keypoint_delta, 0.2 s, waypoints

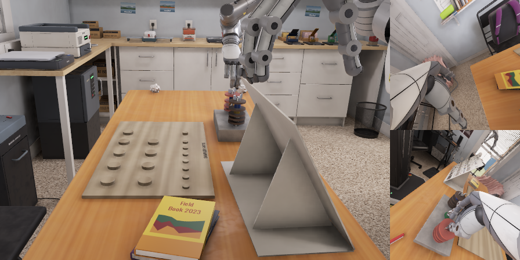R 153 295 1330, 0 100 0, -3 0 -100, 6, tips 17 42 132, 26 67 136, 6 62 133, -11 43 71. L 118 65 393, 0 100 0, 96 0 28, 104, tips 9 10 133, 25 -112 135, 6 -113 135, -11 -113 131. Base. Camera 453, 1 34 94, 100 -2 0

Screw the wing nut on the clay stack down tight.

R500465469500500514499500486t498489501i500509500m501510500r500500500 L501500500 B500500500
